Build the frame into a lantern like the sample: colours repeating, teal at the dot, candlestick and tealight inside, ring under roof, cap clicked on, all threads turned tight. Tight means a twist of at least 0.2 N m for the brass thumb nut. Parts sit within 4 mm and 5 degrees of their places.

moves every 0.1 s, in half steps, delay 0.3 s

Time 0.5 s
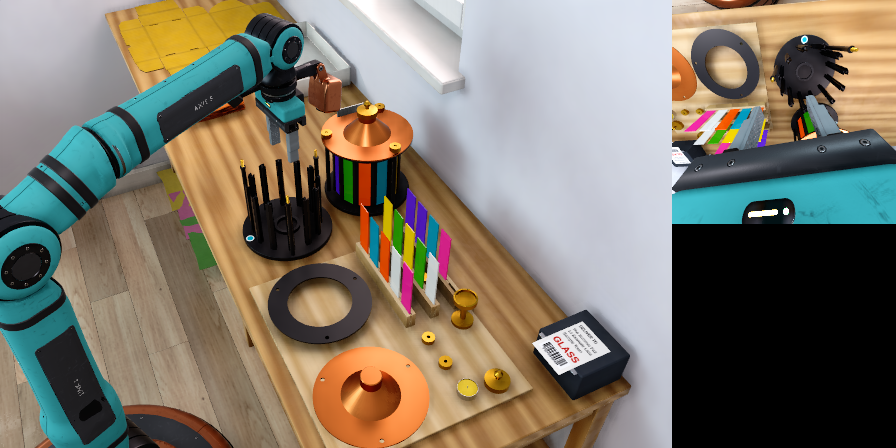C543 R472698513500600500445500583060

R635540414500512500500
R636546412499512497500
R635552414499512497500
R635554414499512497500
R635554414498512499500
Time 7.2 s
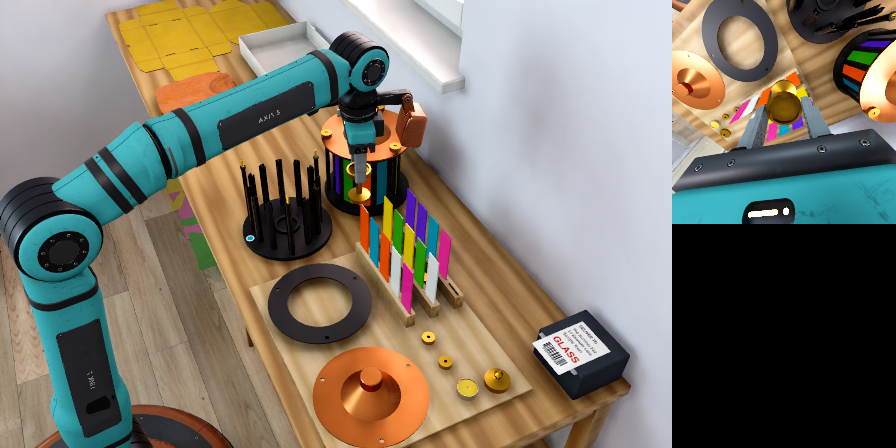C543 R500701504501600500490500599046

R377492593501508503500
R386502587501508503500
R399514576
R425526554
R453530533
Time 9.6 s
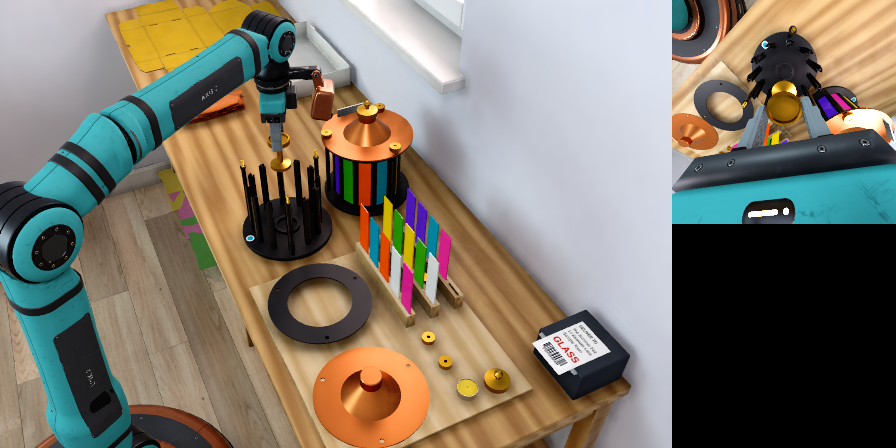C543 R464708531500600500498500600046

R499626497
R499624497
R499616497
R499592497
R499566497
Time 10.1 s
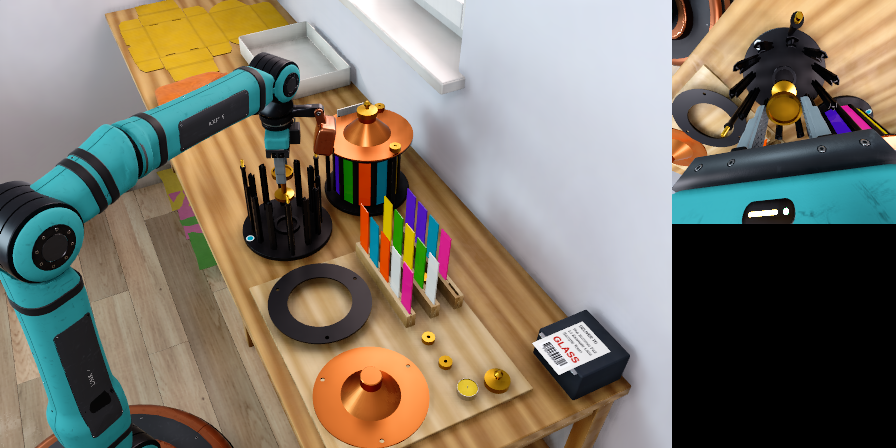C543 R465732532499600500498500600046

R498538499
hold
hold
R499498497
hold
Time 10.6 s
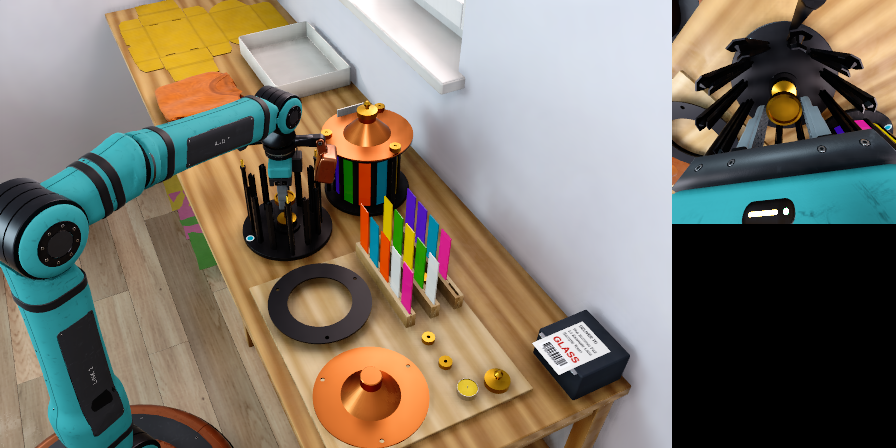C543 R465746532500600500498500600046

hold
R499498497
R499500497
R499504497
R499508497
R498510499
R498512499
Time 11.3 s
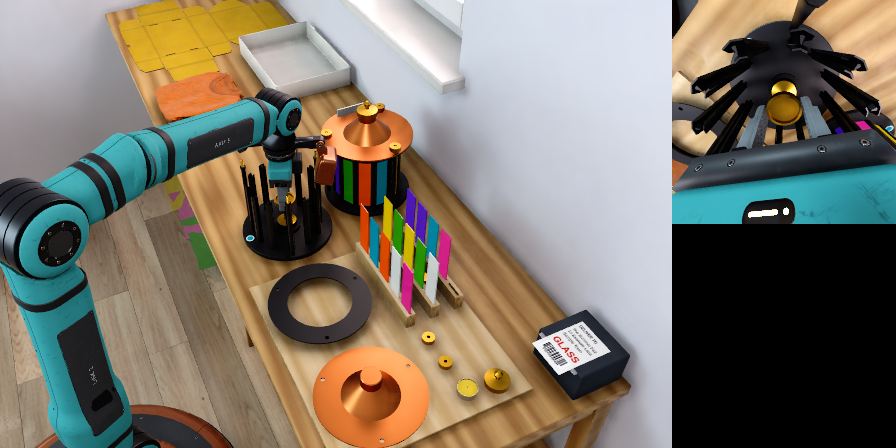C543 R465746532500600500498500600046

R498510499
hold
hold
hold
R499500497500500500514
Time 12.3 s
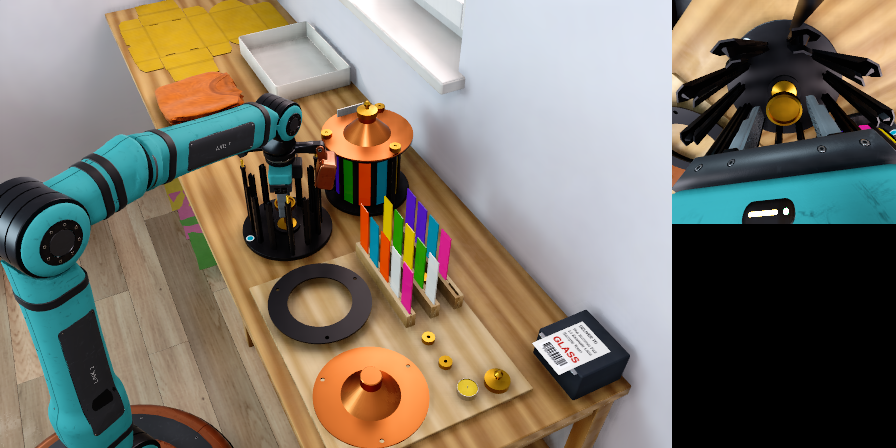C543 R464749532500600500498500600060

R501426498
R499386497
R501360494
R508348486
R523360467
R551398430500496500500
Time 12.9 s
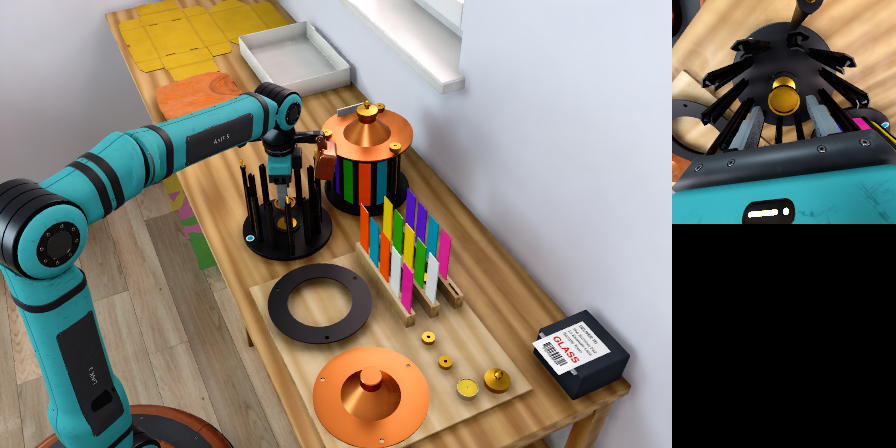C543 R465738532500600500498500600060

R577438399500494500500
R595472375500490500500
R602490367500488500500
R604500364498488499500
R604504364498488499500
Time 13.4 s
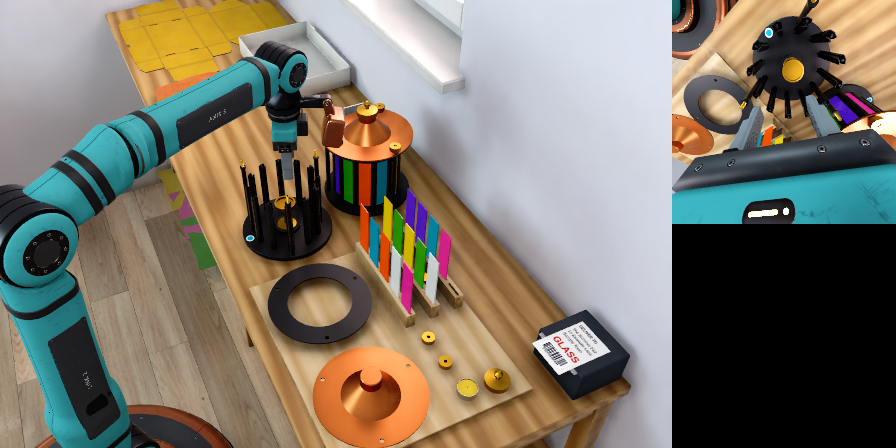C543 R473716521500600501496499600060

R604508364498486499500
R605512365498486499500
R606514363499486497500
R606514363499486497500
R605514362499486497500
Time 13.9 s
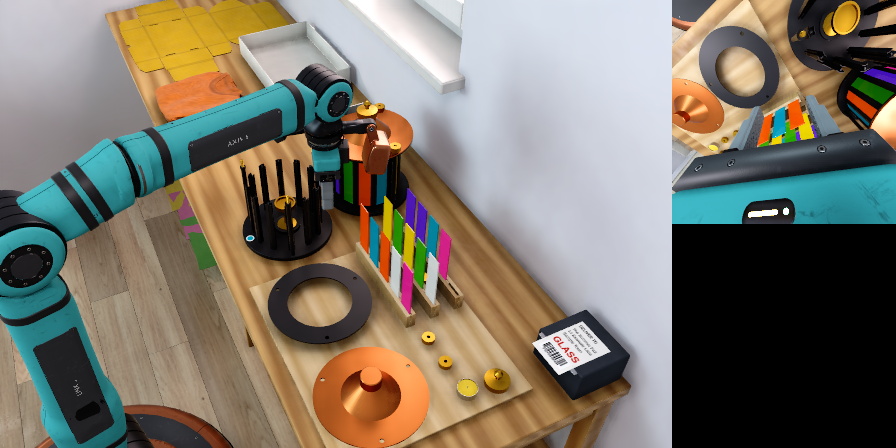C543 R493716495499600501487499599060

R604514364498486499500
R604516364498486499500
R605520365498486499500
R605526365498486499500
R603532365498486499500
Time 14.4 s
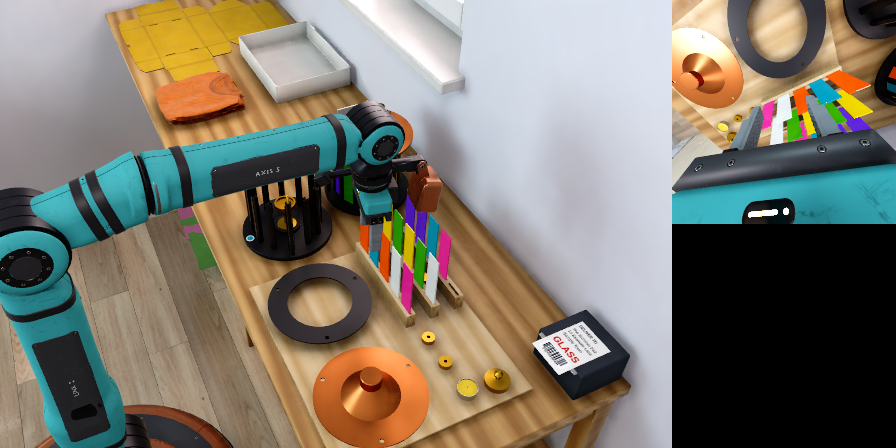C543 R514719469499600501478499597060

R602540367498486499500
R600550370498486499500
R597564376498486496500
R589584385497486498500
R577606399498486499500
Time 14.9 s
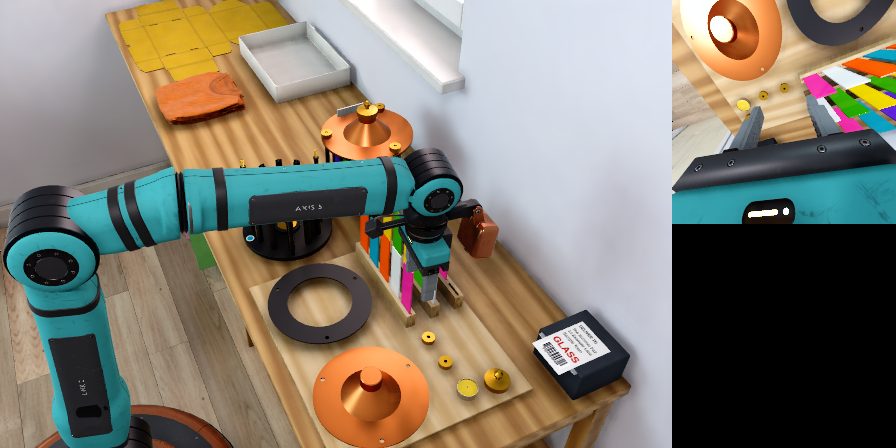C543 R535725443499600501468499595060

R560622419498488499500
R538628446498490499500
R520618470
R507598488
R500568496
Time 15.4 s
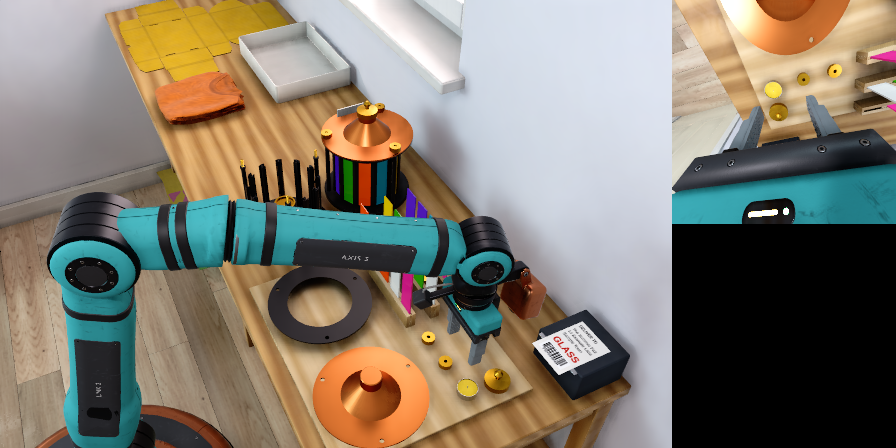C543 R551744422499600501460499592060

hold
R498516499
hold
hold
R497498501
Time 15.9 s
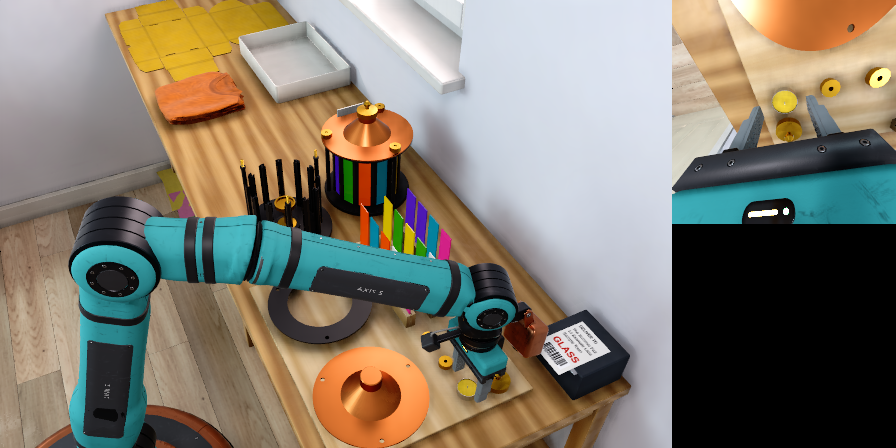C543 R553760420500600500458500591060

hold
hold
hold
R496496502
R495496504
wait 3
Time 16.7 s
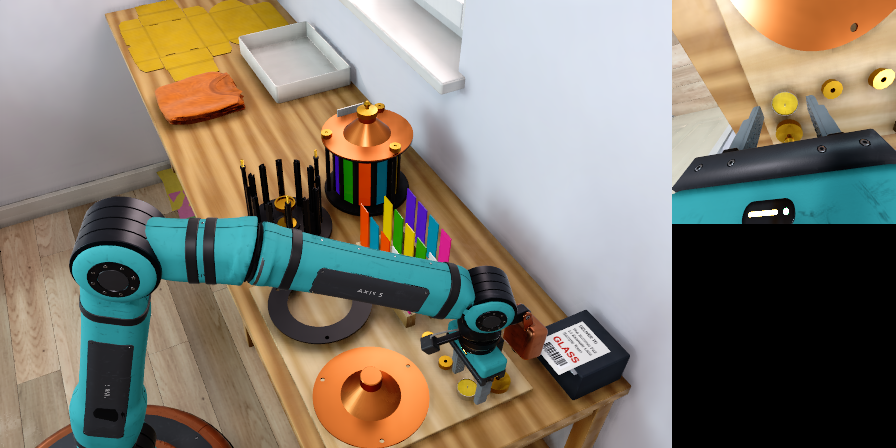C543 R553760420500600500458500591060

R498512499501500498492
R498526499
R498526499
R497516501500500500500
hold
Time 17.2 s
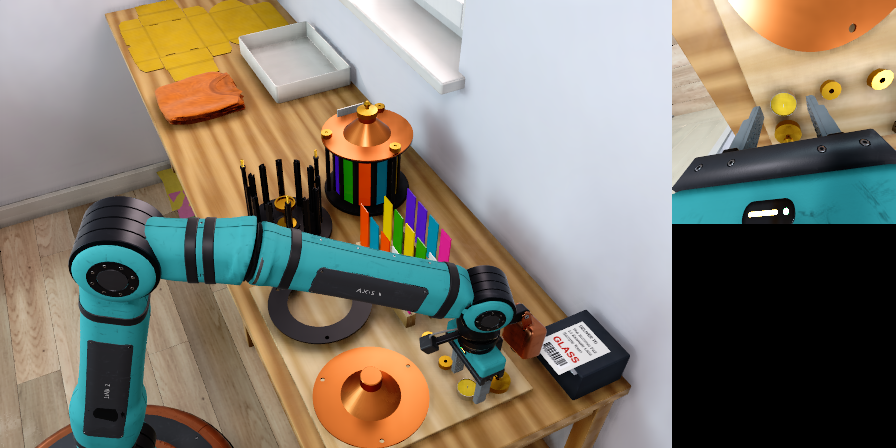C543 R553762420500600500458500591052

hold
hold
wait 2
R498496499500500500479
hold
hold
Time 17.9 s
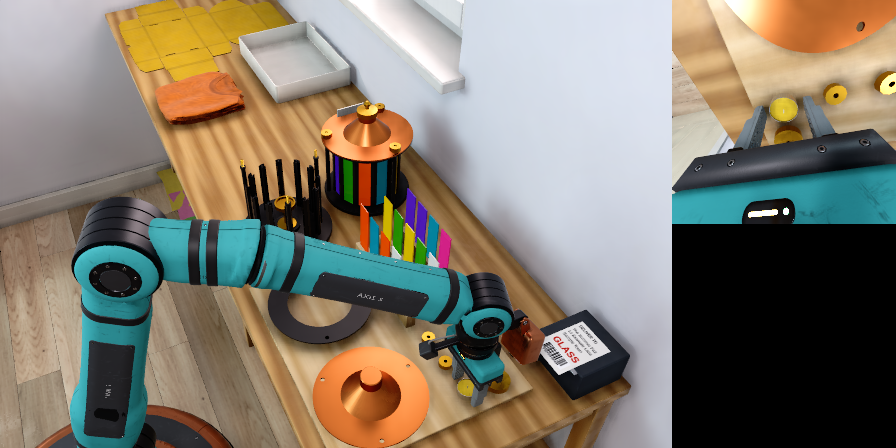C543 R553764420500600500458500591052

R497498501
R497486501
R496462502500500500493
R490430510500500500504
R480400523500504500500
R463382544500506500500
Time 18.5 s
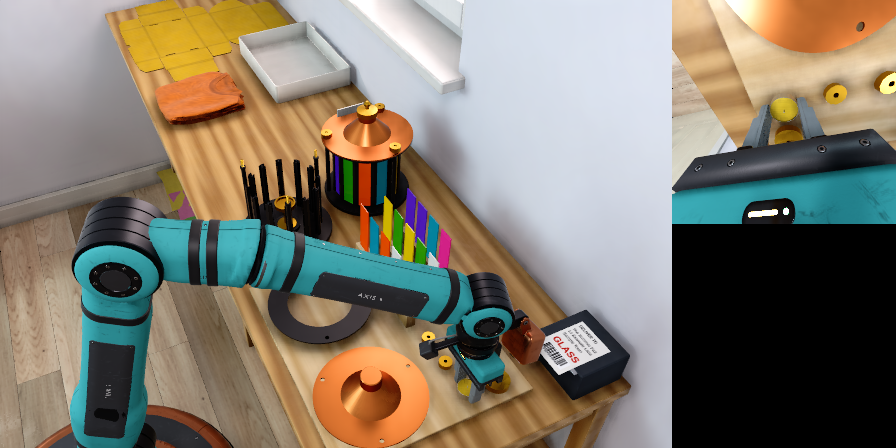C543 R553763420500600500458500591037

R447380564500510500500
R433390581500512500500
R423402594500514500500
R416416602500516500500
R412424609500516500500
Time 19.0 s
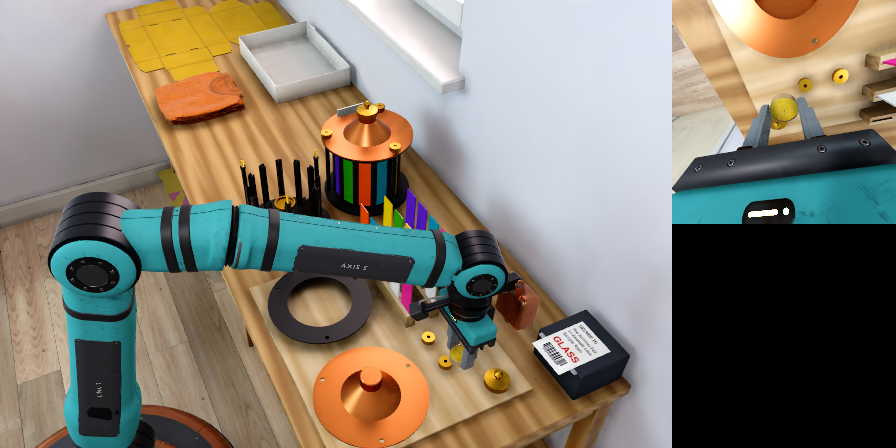C543 R546742429500600500462500593037

R408434613502516501500
R407442615502516501500
R405448618502516501500
R405452618502516501500
R402456619502516501500
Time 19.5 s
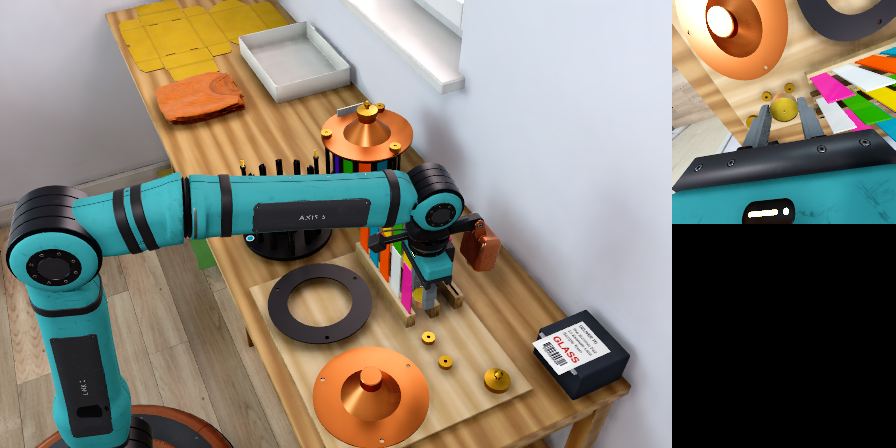C543 R529727450500600499473501596037

R402458619502514501500
R402460619502514501500
R404460620502516501500
R404460620502516501500
R404462620502516501500
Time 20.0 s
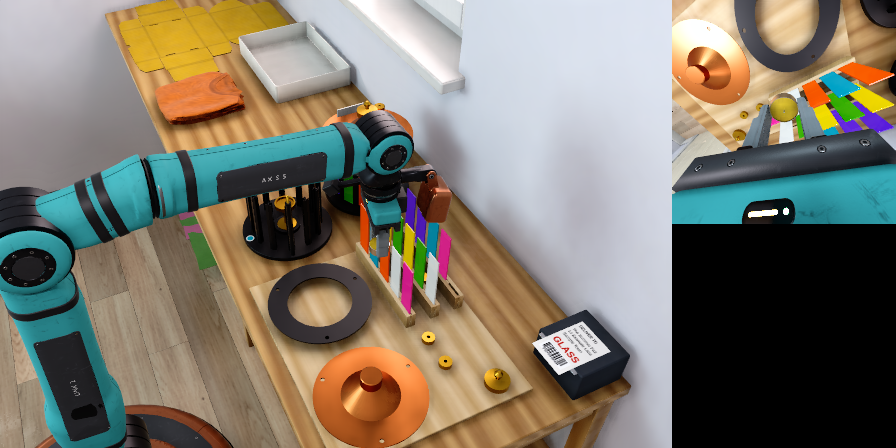C543 R510719474500600500483500598037

R401462621502516501500
R403466622502516501500
R403470622502516501500
R403476622502514501500
R402484623502514501500
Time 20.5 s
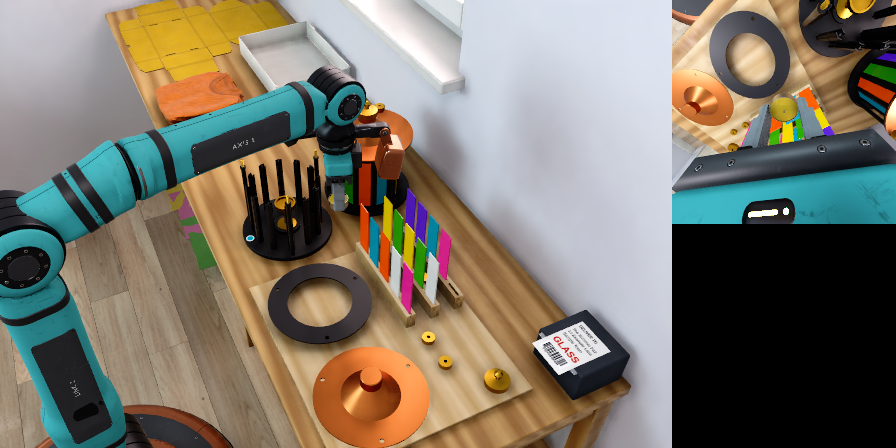C543 R492711498501600500494500600037

R402492623502514501500
R407510615502514501500
R416534602502512501500
R437550577
R460556549
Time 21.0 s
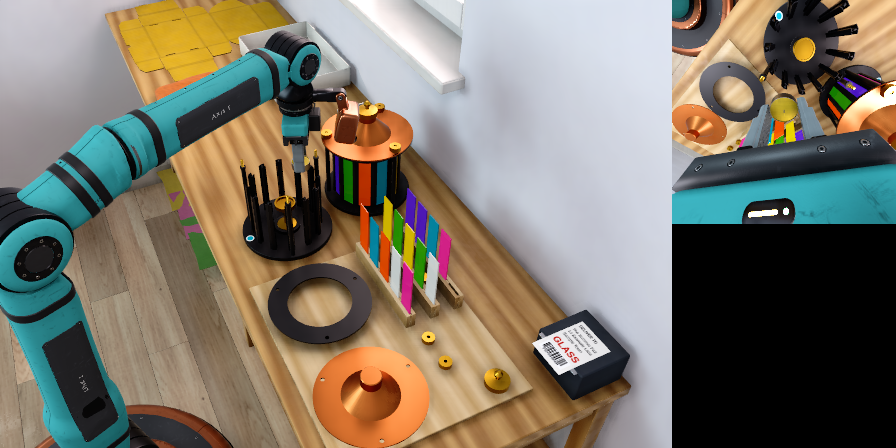C543 R473709522501600500504500600037

R480544523
R491526508
R497512501500500500500
hold
hold
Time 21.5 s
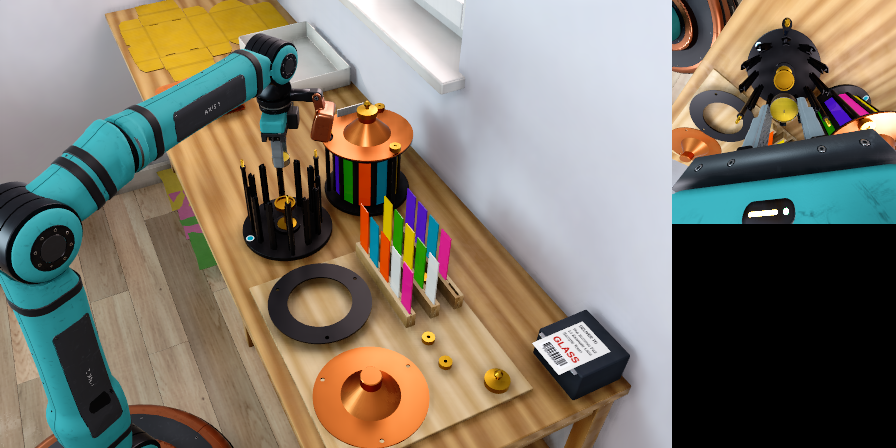C543 R464718532500600500507500600037

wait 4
R500496496
hold
hold
hold
R499498497
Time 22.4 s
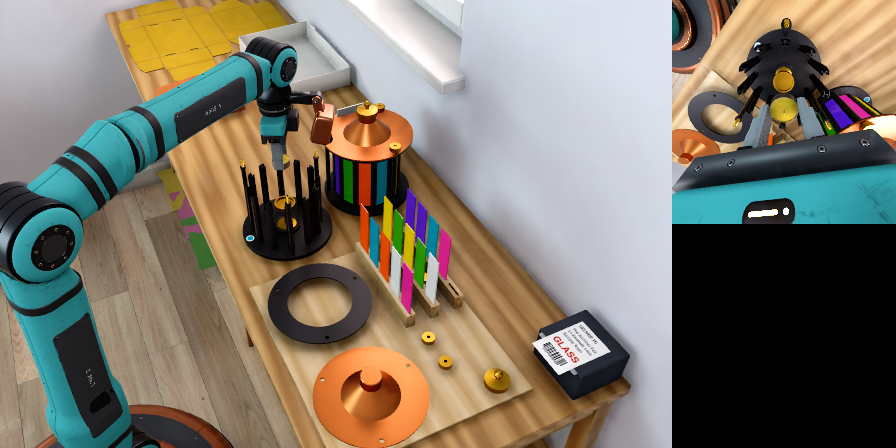C543 R465718532500600500507500600037

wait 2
R499520497
R499544497
R499574497
R499594497
R498600499
R498594499
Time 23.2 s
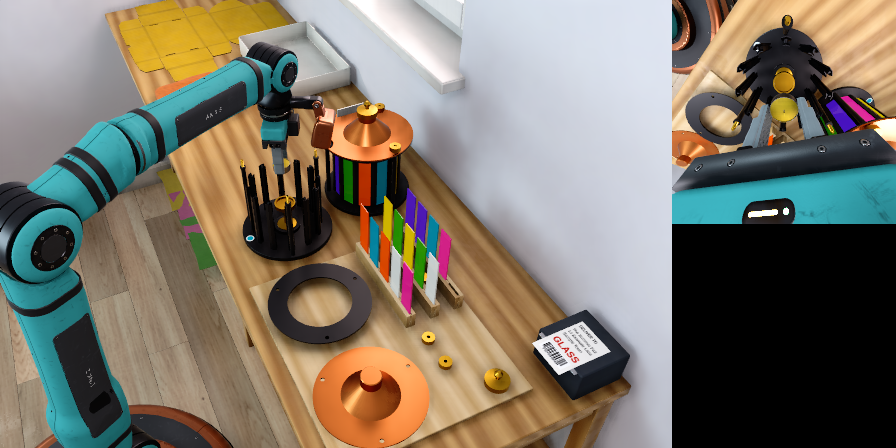C543 R465724532500600500507500600037

R497576498
R498554496
R499530497
R499514497
hold
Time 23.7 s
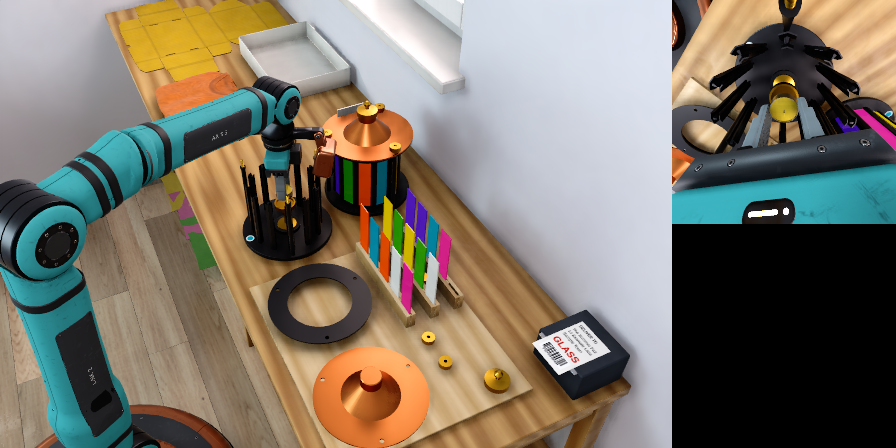C543 R464742532500600500507500600037

hold
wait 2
R499500497
R498504499
R498508499
R498510499
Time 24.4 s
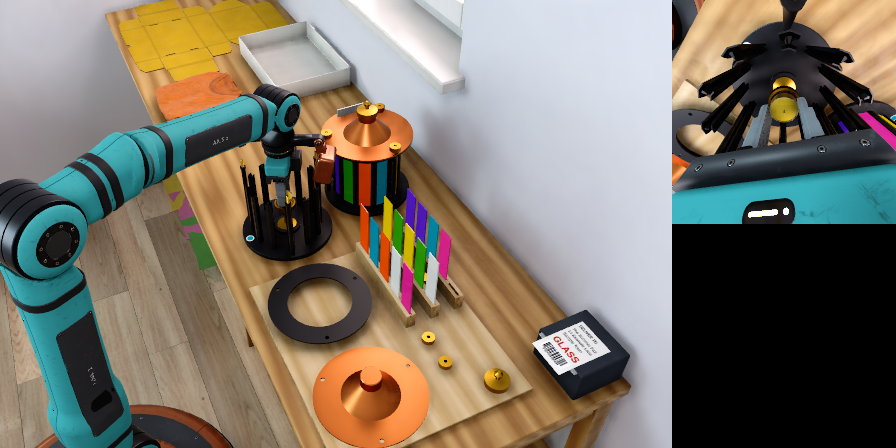C543 R464744532500600500507500600037

R499512497
R499510497
hold
hold
R499498497
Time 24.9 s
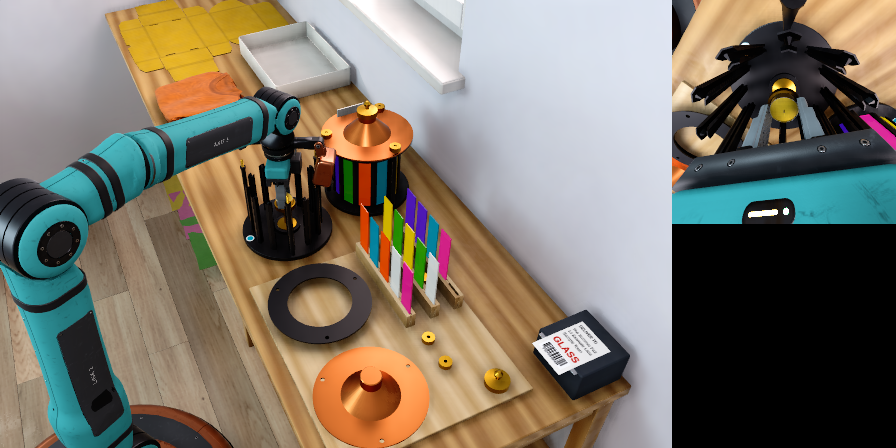C543 R464746532500600500507500600037

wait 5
R499498497500500500515
hold
hold
hold
R500490500
R500464500
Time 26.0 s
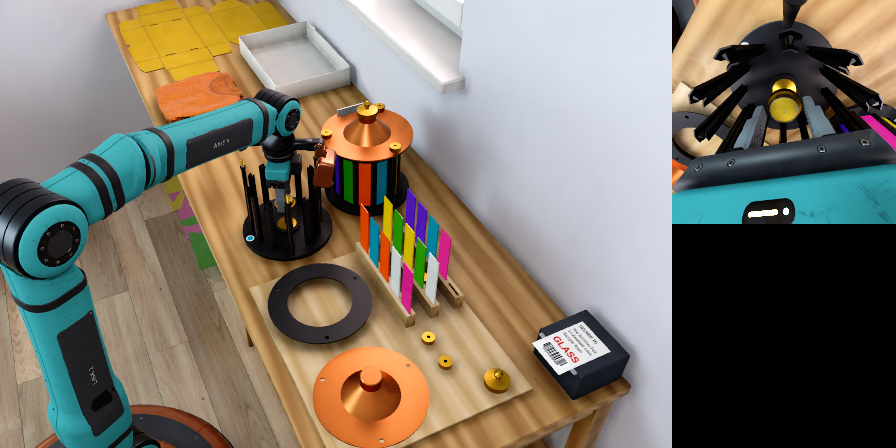C543 R464746532500600500507500600052

R498432499
R499390497
R503360495500502500500
R516348484500506500500
R537360468500518500500
R572402442500540500500
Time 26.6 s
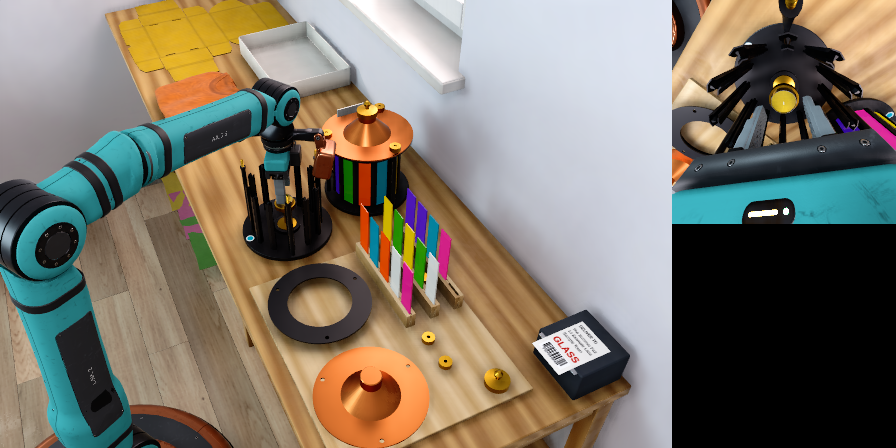C543 R464735532500600500507500600052

R605448417500564500500
R627488403500580500500
R637510394500588500500
R638522392500592500500
R638530392500592500500
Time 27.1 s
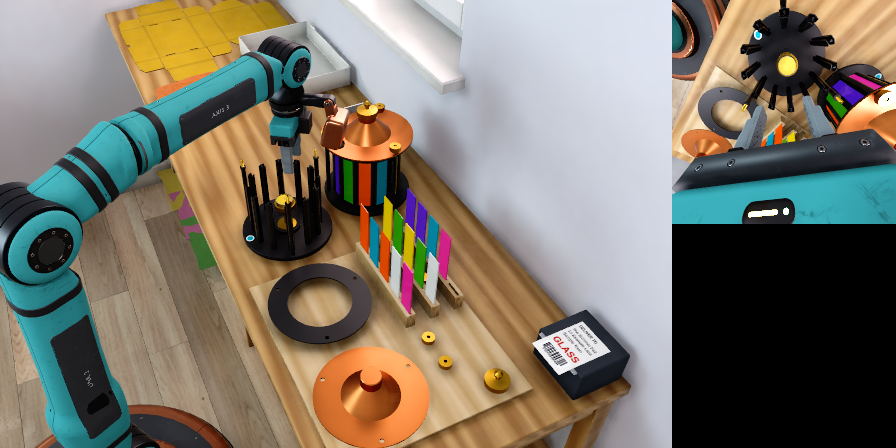C543 R476715523500600500530500595052

R632540394498590499500
R622550404498582499500
R594560425498560499500
R562566448498538499500
R533564471
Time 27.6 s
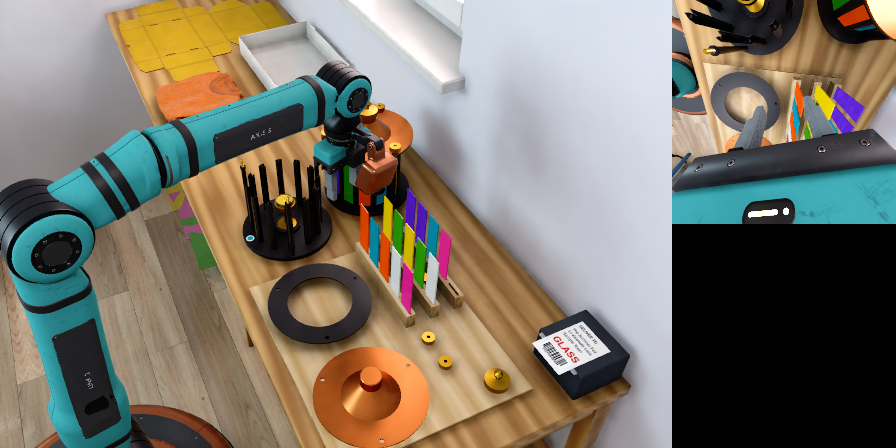C543 R503720503499600501579500561052

R512554486
R503534495
R499518497
hold
hold
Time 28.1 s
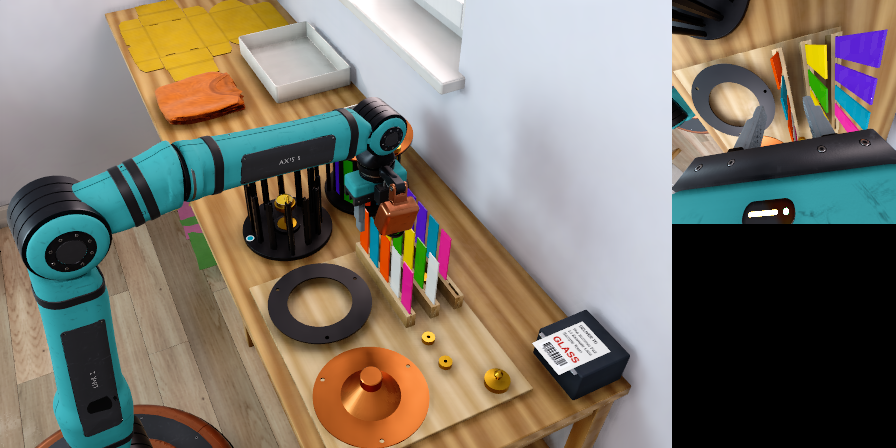C543 R513732495500600500591500542052

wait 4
R497498501
hold
hold
hold
R498498499500500500460
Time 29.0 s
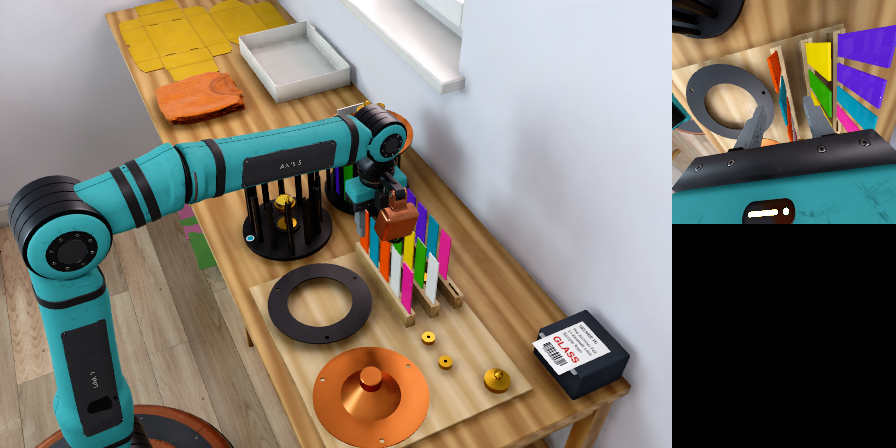C543 R513734495500600500591500542052

R498498499500500500460
R498496499500500500462
hold
hold
R498484499
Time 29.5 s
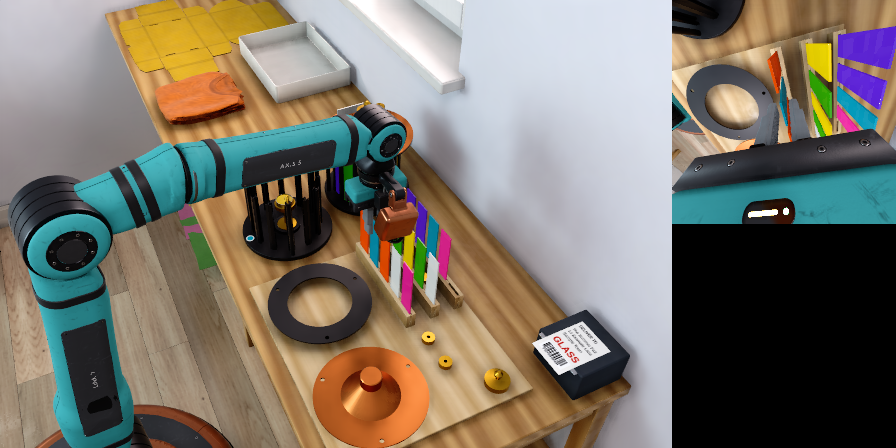C543 R513734495500600500591500542002

R498462499
R498432499
R498408499
R498382499
R497362501
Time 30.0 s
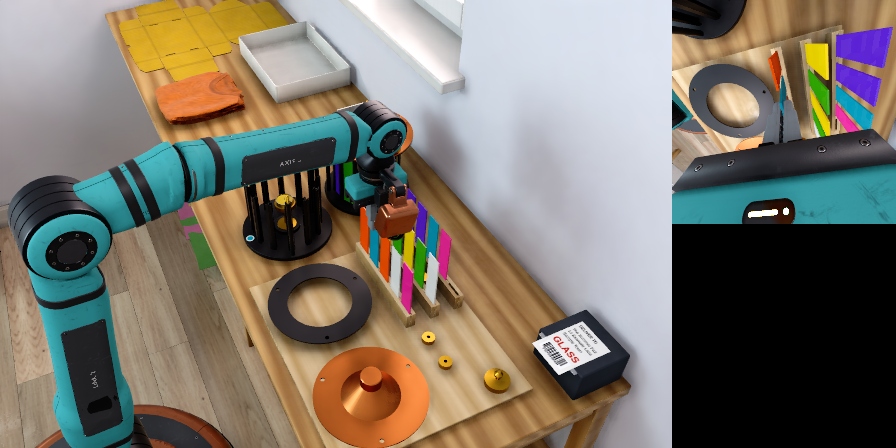C543 R513729495500600500591500542002

R492348502
R486340504
R468344512
R444356521500498500500
R413388535
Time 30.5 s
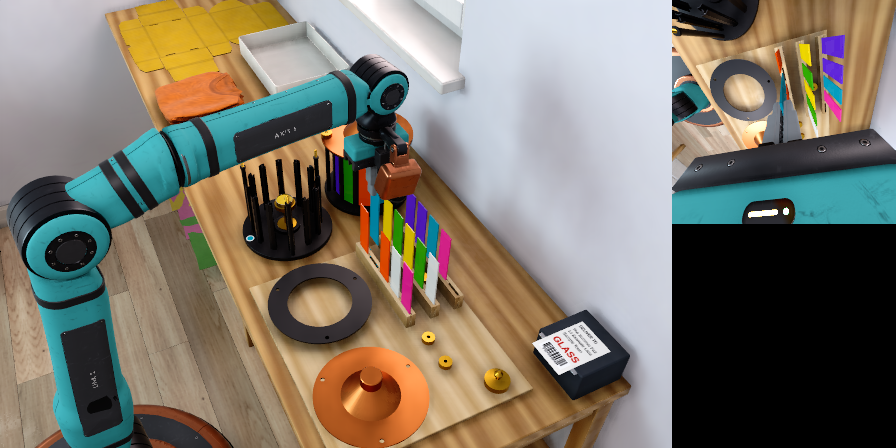C543 R513703495500600500591500542002

R384426549
R363460558
R353482563
R350494564
R349498563
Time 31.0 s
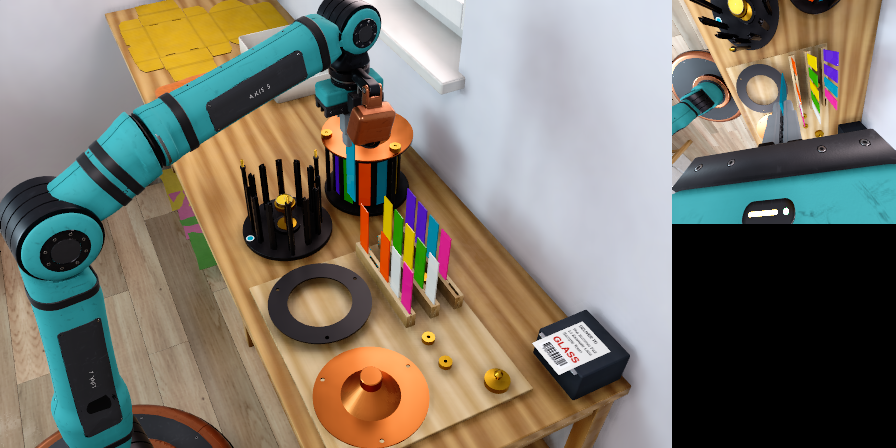C543 R496682503501600500590499543002

R349498563
R349500563
R358506559501498503500
R372516554
R403526541
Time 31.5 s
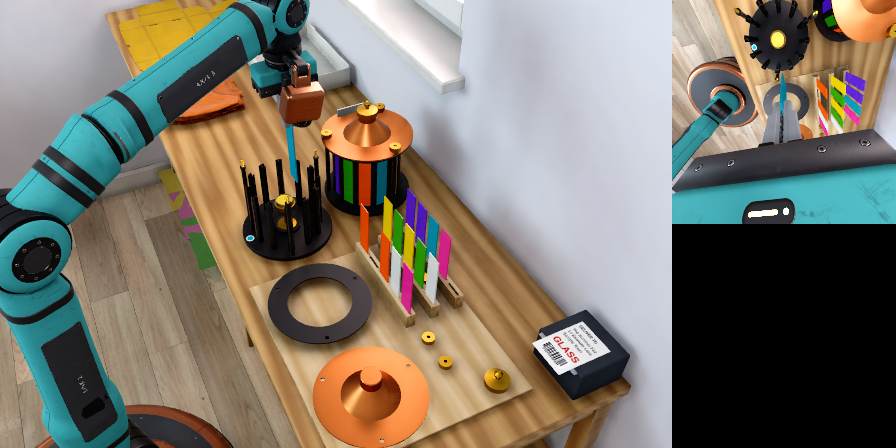C543 R467682516501600500590499543002

R435534525
R464530511
R484520504
hold
hold
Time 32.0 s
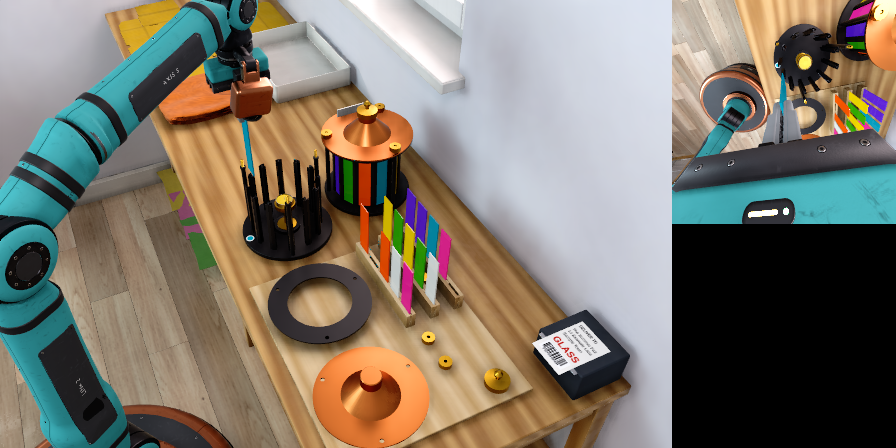C543 R449686523500600500590500544002

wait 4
R499498497
hold
hold
R499522497
R499544497
R499560497
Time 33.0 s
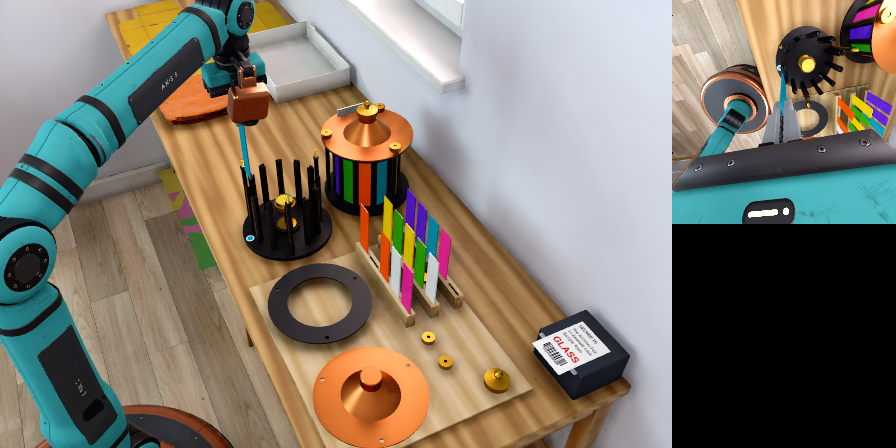C543 R448688524500600500590500544002

R499560497
R499550497
R499540497
R499542497
R499554497
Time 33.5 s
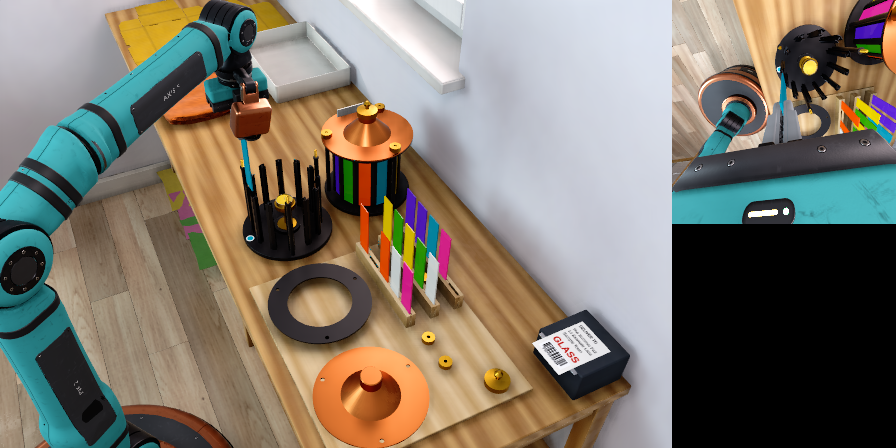C543 R448698524500600500590501544002

R499576497
R499594497
R499604497
R499606497
R499596497
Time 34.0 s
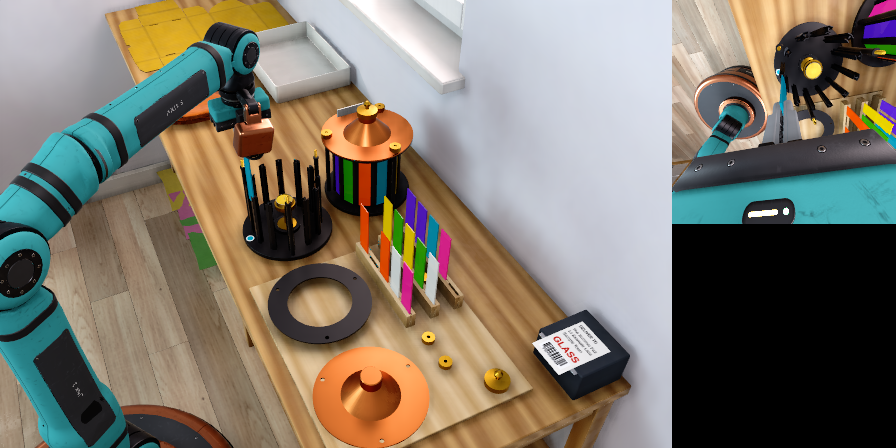C543 R448711524500600500590501544002

R499582497
R499560497
R499540497
R499522497
hold
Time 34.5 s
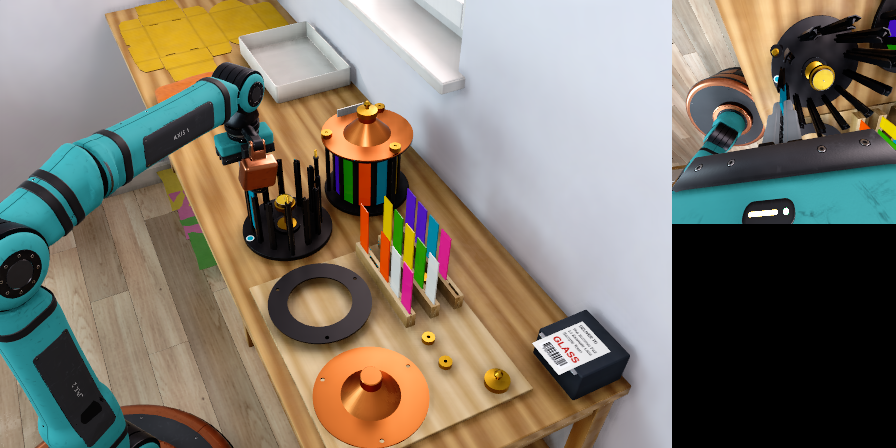C543 R448729524500600500590501544002

hold
hold
R499498497501500498522
hold
hold
R498498499500500500500
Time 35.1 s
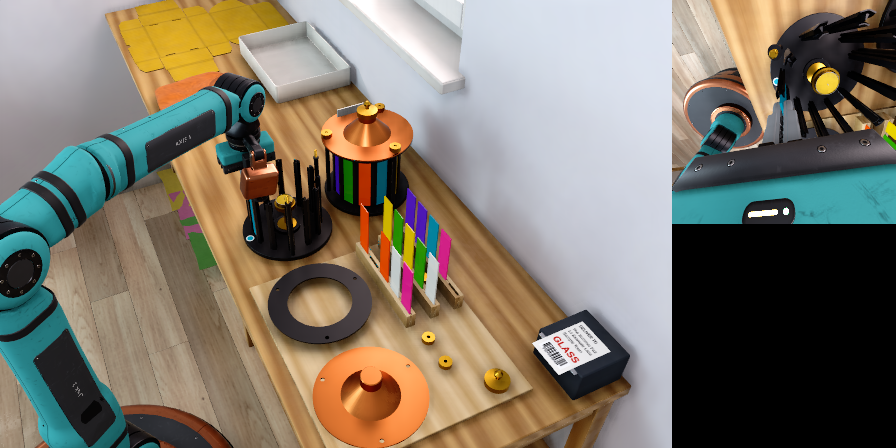C543 R448732524500600500590500544002

R498494499
R498474499
R506448497
R537432491
R578430485
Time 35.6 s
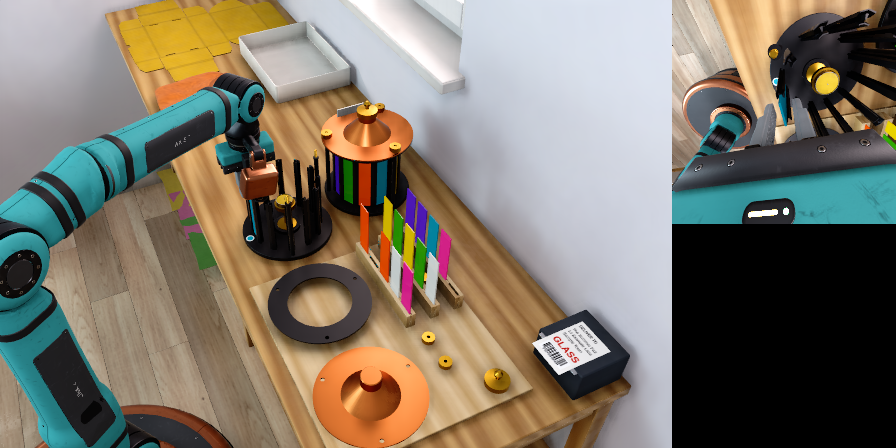C543 R448732524500600500590500544024

R616446479
R639466474
R653484470500502500500
R659494469
R660500470
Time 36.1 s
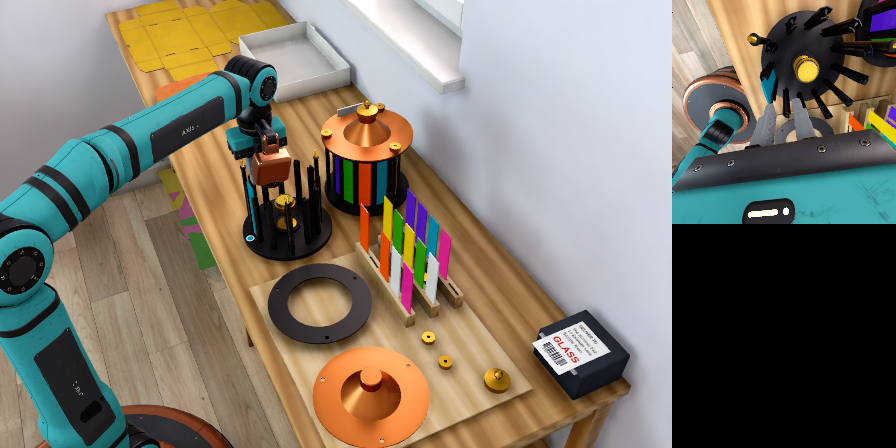C543 R460721522500600500590500544024

R660504470
R660508470
R659512469499502497500
R650520471
R635530474
